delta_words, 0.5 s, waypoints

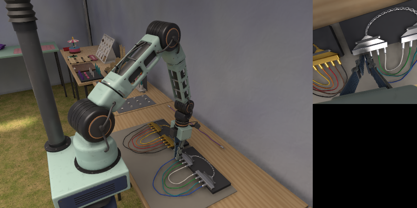R 97 748 852, -8 100 -4, 47 0 -88, 8. Base. Camera 791, -1 47 88, 100 1 0

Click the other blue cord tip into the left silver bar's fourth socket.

R right 3 away 2 tipright 1 open 15 B500500500
